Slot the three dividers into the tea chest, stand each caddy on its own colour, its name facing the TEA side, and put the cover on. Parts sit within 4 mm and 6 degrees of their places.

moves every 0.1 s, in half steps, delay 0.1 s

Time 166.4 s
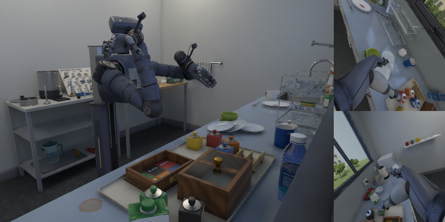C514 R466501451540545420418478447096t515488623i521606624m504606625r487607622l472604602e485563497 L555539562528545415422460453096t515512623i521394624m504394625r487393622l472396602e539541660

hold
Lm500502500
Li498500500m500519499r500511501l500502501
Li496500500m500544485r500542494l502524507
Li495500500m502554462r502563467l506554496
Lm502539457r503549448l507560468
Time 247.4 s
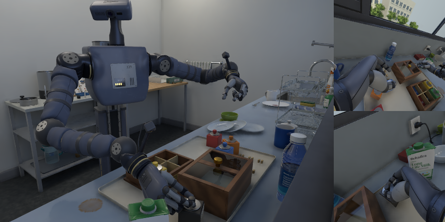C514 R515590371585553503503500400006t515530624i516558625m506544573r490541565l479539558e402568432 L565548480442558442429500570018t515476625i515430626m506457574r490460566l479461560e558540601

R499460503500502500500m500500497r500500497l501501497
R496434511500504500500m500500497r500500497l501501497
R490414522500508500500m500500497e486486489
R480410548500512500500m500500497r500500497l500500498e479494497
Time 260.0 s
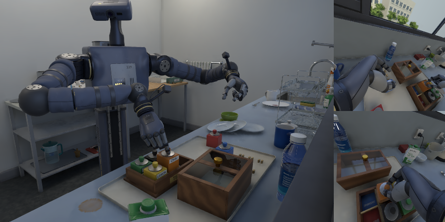C514 R500581425538592506515500401006t516530624i516558625m507545563r490543556l478542551e402537417 L565548480442558442429500570018t515476625i515430626m506457574r490460566l479461560e558540601

R500510500
R500510500
R500508500
R498508501t501512497
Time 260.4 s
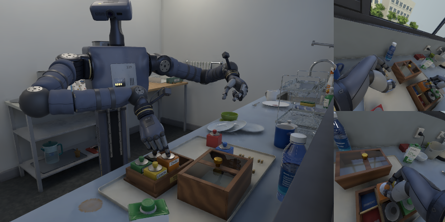C514 R500583425538592506515500401006t516530624i516558625m507545563r490543556l478542551e402539418 L565548480442558442429500570018t515476625i515430626m506457574r490460566l479461560e558540601

R498510501
R500510500e503498501
R500508500
R500508500
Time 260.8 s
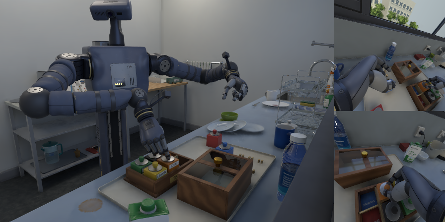C514 R500585425538592506515500401006t516530624i516558625m507545563r490543556l478542551e402539418 L565548480442558442429500570018t515476625i515430626m506457574r490460566l479461560e558540601

R498510501
R500508500
R500506500
hold
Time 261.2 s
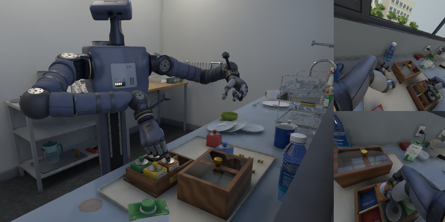C514 R500587425538592506515500401006t516530624i516558625m507545563r490543556l478542551e402540418 L565548480442558442429500570018t515476625i515430626m506457574r490460566l479461560e558540601

hold
Rt500509498i501491498 L495512489500492500500t500503500i500497500
R500498500t500503499i500497499 L489526476500484500500t500505500i500495500
R500494500t500499500i500501500 L485536467502476499500i500495500
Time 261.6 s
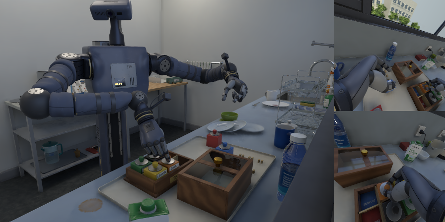C514 R500587425538592506515500401007t515530624i516558626m507545563r490543556l478542551e402540418 L564551477446558439425500566022t515479625i515427626m506457574r490460566l479461560e558538601

R500492500t500498500i500502500 L482540466502468499500e505522478
R500484500t501497500i500503500 L479546463500462500500e484610459
R500472500t501496500i500504500 L479554459500454500500e465656432
R497454499501500497500t500495500i499509500m500500502r500498504l500499502 L481558458501448497500e449654418
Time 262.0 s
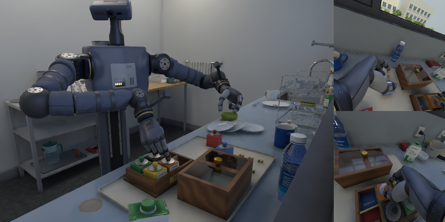C514 R501584425539592506515500401012t516526624i516562626m507545563r490543556l478542551e402539418 L560561469464559427410499543026t515481625i515425626m506457574r490460566l479461560e556556592

R491430495501498493500t499497500m500499507l500498505 L481562463501446497500e436636413
R480412489502496490500t499499500m500499505r500498507l500499504 L481566469502448499500e430616418
R465400485502494486500r500500504 L485568476502454499500e427590432
R448402477503492483500m499499504r500500502l501500502 L489562485502466499500e438562456
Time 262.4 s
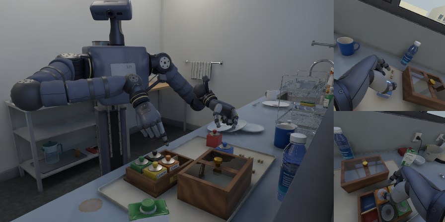C514 R498568423544590508517500401018t515524624i515569626m507544569r490541562l478540556e398533416 L558574462491559420401499511026t515481625i515425626m506457574r490460566l479461560e545576579

R431416468503492483500r500500502 L493548494502478499500e458536480
R414434460504492480500r500499503l500500502 L497530499
R405452455506492480500m500501502r500500502l500500502 L500514500502496499500
R399470451506492480500r500500502 L501504502
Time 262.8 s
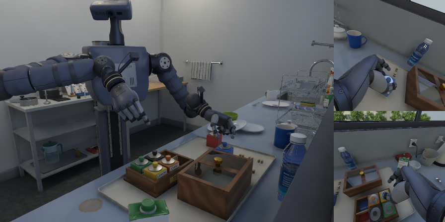C514 R482551416555582513523500403017t515524624i515570626m506542572r490540565l478540558e375526418 L557582460502560420400499497026t515481625i515425626m506457574r490460566l479461560e536585572

R395484449504492480500m500501502
R394492449506492480500
R392498450506492480500l501499501
R394500449507492481500
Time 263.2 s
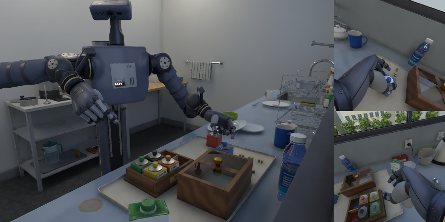C514 R459547405566572520529500404018t515524624i515570626m506543574r490540566l478540559e345523433 L557583460503560420400500497026t515481625i515425626m506457574r490460566l479461560e535586572

R399502451506492484500
R403502452504494485500
R403502452504494485500
R410500457505494487500
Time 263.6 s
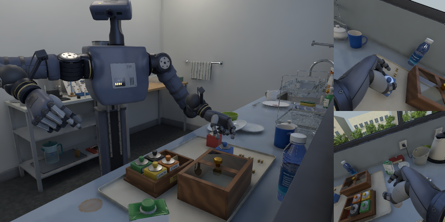C514 R435548393574562527534500406018t515524624i515570626m506543574r490540566l479539560e327516452 L557583460502560420400500497026t515481625i515425626m506457574r490460566l479461560e535586572

R431498468502496490500
R455498479e490502511
R481500491501498497500e495508504
hold
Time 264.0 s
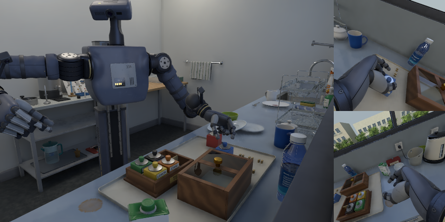C514 R424547388576558529535500406018t515524624i515570626m506543574r490540566l479539560e325515456 L557583460503560420400500497026t515481625i515425626m506457574r490460566l479461560e535586572

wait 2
R500500500
Lt500496500i500502500
L500512500499500498500t500494500i500506500
L500526500
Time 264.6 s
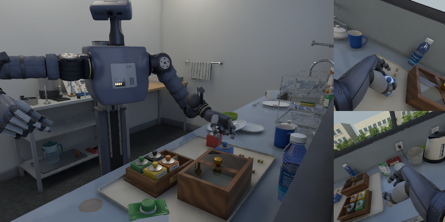C514 R424547388577557529536500407018t515524624i515570626m506543574r490540566l479539560e325516456 L557583460503560420400500497023t515479625i515426626m506457574r490460566l479461560e535586573

L500534500t500495499i500505499m500500499
L500532500t500499500i500502500m499500500
L501522502
hold
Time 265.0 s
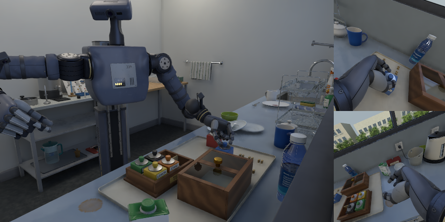C514 R424547388577557529536500407018t515524624i515570626m506543574r490540566l479539560e325516456 L557589460503560420400500497015t515474624i515431625m506457574r490460566l479461560e533587574

Lt500501500
Lm501500500
Lt500497500i500503500
Lt500494500i500506500
L500500500i500506500
Lt500500499i500506500
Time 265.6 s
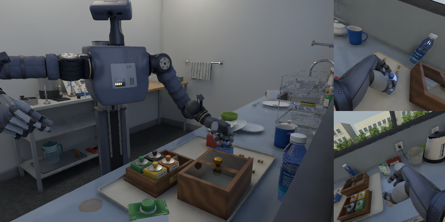C514 R424547388577557529536500407018t515524624i515570626m506543574r490540566l479539560e325516456 L557590460503560420400500497013t515473625i516433626m507457574r490460566l479461560e532587575

Lt500501500i500505500
Lt500495499i501505498
Lt500493499i501506498m500500497r500500497l501500498
L500488500l501500497
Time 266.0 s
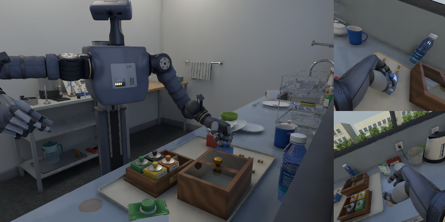C514 R424547388577557529536500407018t515524624i515570626m506543574r490540566l479539560e325516456 L558590460503560420400500497008t516471624i516440626m507457574r490460566l479461560e532587575

L500470500t500495499m500500497r500500497
L502466499498514501500m500500497r500500497l500500498e533476509
L504472500498530501500t501494499i501505499m500500497l500499498e554454532
L510482502500544500500t501493498i501506498m500500497r500499498l500499498e567432551
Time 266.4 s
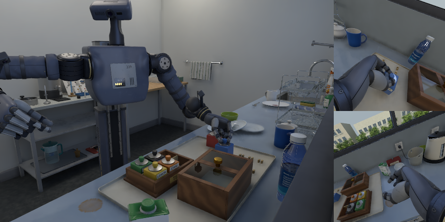C514 R424547388577557529536500407018t515524624i515570626m506543574r490540566l479539560e325516456 L557585460500559420400500501006t515469624i516440625m507457570r490460562l479461556e536585575

L512486503500554500500t501492498i501508497m500500497r500499498l500499498
L512496503500560500500t501492498i501509497m500500497r500499497l500499498
L512504501500560500500t501491497i501509497m500500497l500499498
L512508501498550501500t501489497i501510497r499499498l500499498
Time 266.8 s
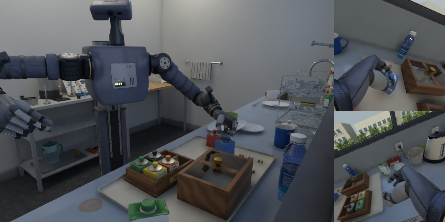C514 R424547388577557529536500407018t515524624i515570626m506543574r490540566l479539560e325516456 L558583461470560426408500538005t515469624i516440625m507456566r490459559l479460554e551567586

L509506500498536501500t502489497m500499498r499499498l500499498
L504506500500530500500e536434492
L504508500500528500500m500499498r500499499
L507510501500526500500
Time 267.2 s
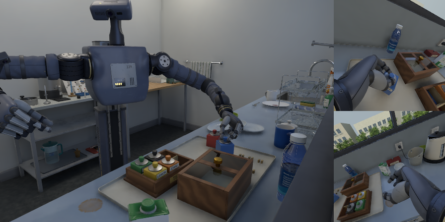C514 R424547388577557529536500407018t515524624i515570626m506543574r490540566l479539560e325516456 L559585461447560440425500567005t515468624i516440625m507456564r490458556l478458551e563547586

L506510499500526500500
L503510497500526500500
L498516496498516501500e499514487
L498520501500506500500
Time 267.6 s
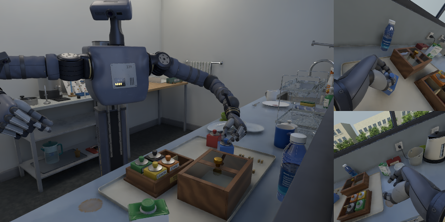C514 R424547388577557529536500407018t515524624i515570626m506543574r490540566l479539560e325516456 L560587461437560450438500578005t515468624i516440625m507455562r490457556l478458551e564547583

L498514501
hold
hold
hold
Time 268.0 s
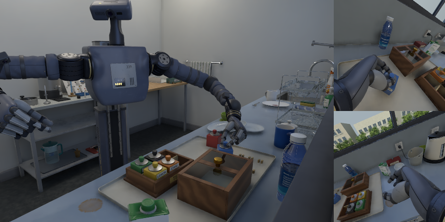C514 R424547388577557529536500407018t515524624i515570626m506543574r490540566l479539560e325516456 L559590461436560451440500580005t515468624i516440625m507455562r490457556l478458551e564548582

L500498500t501495499i501505499
Lt499500500i500500501
L500494500t500501500i500499500
L500492500t500503500i499498499
L498494501501490497500t501504500i500497499
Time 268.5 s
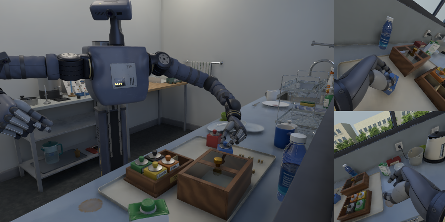C514 R424547388577557529536500407018t515524624i515570626m506543574r490540566l479539560e325516456 L559589461436560451440500580008t515470624i516439626m507455562r490457556l478458551e564547582

L496498502505482496500t501506500i500493500m500500502r500501502l500501501
L495498504505480496500t500504500m500501507r500501504l500500503
L495500502505480496500m499501506l500501503
L496500502505478496500i500498500m499500506r500501506l501503504e487526510
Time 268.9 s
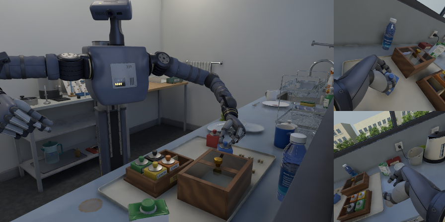C514 R424547388577557529536500407018t515524624i515570626m506543574r490540566l479539560e325516456 L559589461443562447432500573016t516475624i515433625m507456565r490458558l478459552e565543583

L497498499505476496500m500500502r500501505l501502504
L496500500508468494500m500500502r500501505l501501503e472560506
L494498501511454491500m500500502r500500502
L495498502516444491500m500500502r500500501l500500502
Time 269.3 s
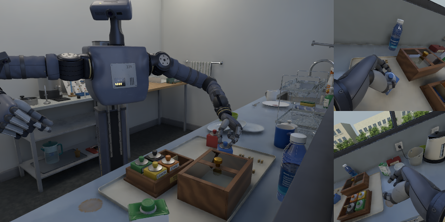C514 R424547388577557529536500407018t515524624i515570626m506543574r490540566l479539560e325516456 L558589461456567440419500559017t515475624i515430625m506456570r490460565l479461557e561551585

L496496500516442493500m500500502r500500501
L495500498515444495500m500500502
L495502498515450495500m500500502
L493502499514460498500
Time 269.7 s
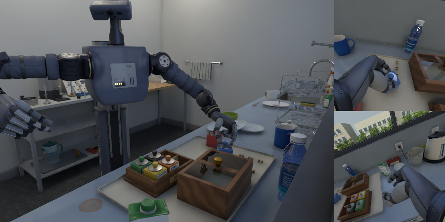C514 R424547388577557529536500407018t515524624i515570626m506543574r490540566l479539560e325516456 L559589461487575436402500520017t515475624i515430625m506457573r490460566l478461559e553568576

L495504498511472500500
L497504497506484499500
hold
hold
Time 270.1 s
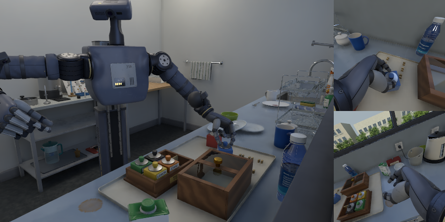C514 R424547388577557529536500407018t515524624i515570626m506543574r490540566l479539560e325516456 L558589461502580440400500498017t515476624i515430625m506457574r490460566l478461559e549575565

L500502500500500500500
Lt500496500i500505500
hold
Lt500499500i500505500
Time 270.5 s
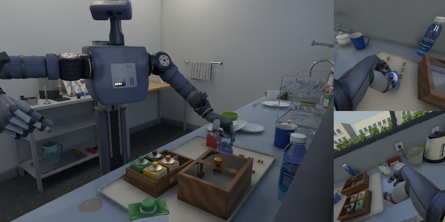C514 R424547388577557529536500407018t515524624i515570626m506543574r490540566l479539560e325516456 L558590461502580440400500497016t515475624i515431626m506457574r490460566l478461559e549575565

L500500500t500498499i500503499
Lt500492498i500507498m500500498r500500498l501499499
Lt500493499m500500497r500500497l501500497
L500488500t500496500i500503500m500500497r500500497l501500497e509492496
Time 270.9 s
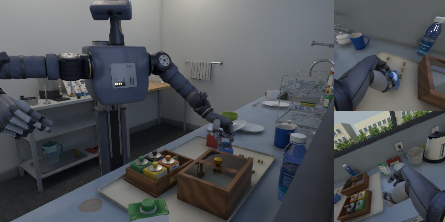C514 R424547388577557529536500407018t515524624i515570626m506543574r490540566l479539560e325516456 L558590461502580440400500497009t516471624i516437625m506457573r490460566l479461559e549575565

L500470500i500501500m500500497r500500497
L500454500500510500500t500497500i500502500m500500497r500500497l500499498
L497446499500526500500i500503499m500500497
L493440494500540500500t500496499i501504499m500500497r500499498l500499498
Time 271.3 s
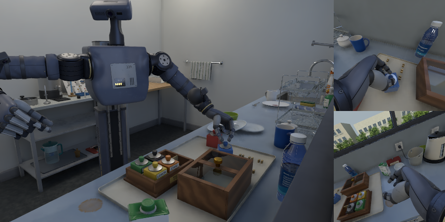C514 R424547388577557529536500407018t515524624i515570626m506543574r490540566l479539560e325516456 L558584461500580440400500500004t516467624i516440625m507456569r490460562l479461556e551573564

L487444491500546500500t500499501i500500501m500500506r500500505l500501505
L488466492500530500500t500498501i500500502l500501505
Li500501501
Lt499496500i500505500
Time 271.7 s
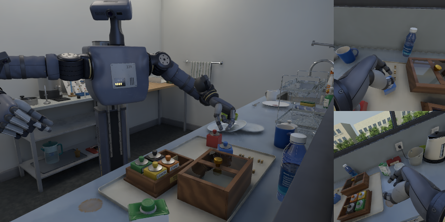C514 R424547388577557529536500407018t515524624i515570626m506543574r490540566l479539560e325516456 L556573460484580443404501527001t515465624i516441625m507457573r490460565l479461559e557566567

Lt499495500i500505500
L500500500t500499500i500502500
L500490500t500512500i499488500
L500476500t500521500i499479500
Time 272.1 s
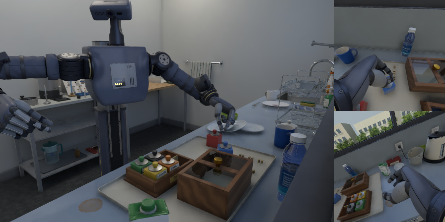C514 R424547388577557529536500407018t515524624i515570626m506543574r490540566l479539560e325516456 L555573460484580443404501527000t515461624i516446626m507456574r490460566l478461559e557566567

L509482505500496500500
L518500511500488500500
L518530511500484500500
L510556507501484502500
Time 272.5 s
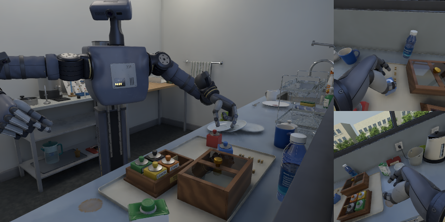C514 R424547388577557529536500407018t515524624i515570626m506543574r490540566l479539560e325516456 L557570461487580442403501523024t515480624i515426626m507456574r490460566l478461560e558565567

L502558504503488501500
L500540500
L500522500500496500500
hold
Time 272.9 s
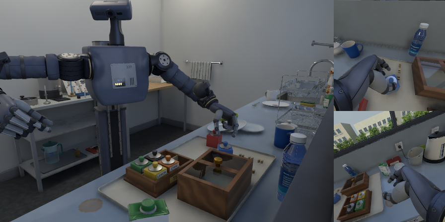C514 R424547388577557529536500407018t515524624i515570626m506543574r490540566l479539560e325516456 L559582461491581442401500515026t515482624i515425626m507456574r490460566l478461560e554570568

hold
hold
L499514498499502498500t500494500i500506500
L499530498i500506499m500500499e497502512
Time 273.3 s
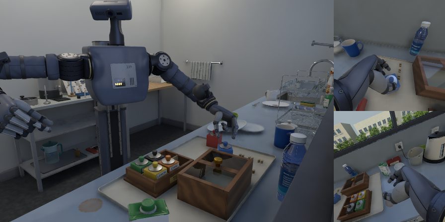C514 R424547388577557529536500407018t515524624i515570626m506543574r490540566l479539560e325516456 L559582462492581442401500514026t515482624i515425626m507456574r490460566l478461560e554570568

L500534500t500496500i500504500m499500500
L501530502t500497499i500504499
L498520501t501493499i501508499m500500498r500500498l500500498
L500506500t500500501i499500500m500500501r499500500l501500500
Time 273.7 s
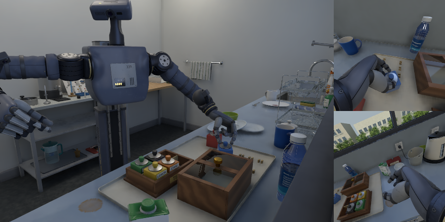C514 R424547388577557529536500407018t515524624i515570626m506543574r490540566l479539560e325516456 L559589461492581441401500515016t515475624i515432625m506456574r490460566l478461559e552571571

L500500500t500502501i499497501m500500501r500500501
Lr500500501l500500501
Lt500495500i500504500
Lt500493500i500506500
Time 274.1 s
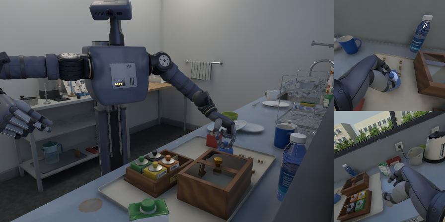C514 R424547388577557529536500407018t515524624i515570626m506543574r490540566l479539560e325516456 L559590461492581441401501515016t515475625i515432626m506457574r490460566l479461559e552571571

Lt500493500i500506500
Lt500499500i501506500
Lt500494498i501505498
Lt500490497i501509497m500500498r500500498l501500498
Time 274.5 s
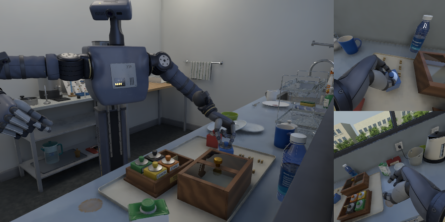C514 R424547388577557529536500407018t515524624i515570626m506543574r490540566l479539560e325516456 L559589461492581441401501515010t515472625i516437626m506457574r490460566l478461560e552571571

L500498500m500500497r500500497
L500482500t500491498i501507498m500500497r500500497l501500497
L500464500500502500500t501493498i501507498m500500497r500500497
L499450498500516500500i501506498m500500497r500500497l500500498
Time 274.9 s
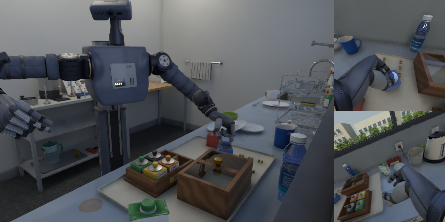C514 R424547388577557529536500407018t515524624i515570626m506543574r490540566l479539560e325516456 L559587461491581441401500515005t515468624i516439625m506456571r490460563l479461557e553570570

L498440495500532500500t501492498i501507498m500500497r500500497l500500498
L490438492500544500500t501491497i501509497m500500497r500500497l500499498
L481442487498552501500t501489497i502511497m500500497r500499497l501499498
L474450481498556501500t501487496i502512496m500500497l501499498
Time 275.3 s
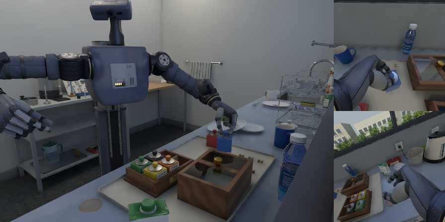C514 R424547388577557529536500407018t515524624i515570626m506543574r490540566l479539560e325516456 L557576460479581445406500535005t515467624i516439625m506456568r490460560l479461554e558564572

L468458477500556500500t501486496i502513496m500500497r500499498l500499498
L462470475500556500500t502485495i502515495m500500497
L460478474500558500500t502484495i503516494m500499498r499499499
L460484474498558501500r499499499l500499499
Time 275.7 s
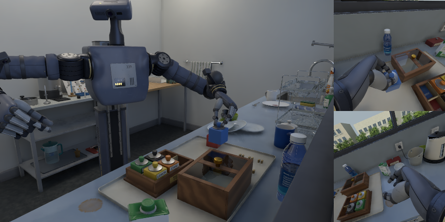C514 R424547388577557529536500407018t515524624i515570626m506543574r490540566l479539560e325516456 L548567456456581461433500574004t515467624i516440625m506456564r490459557l479459552e563556568

L459490472498558501500m500499499
L456494471500558500500
L455496472500558500500
L454498470500556500500
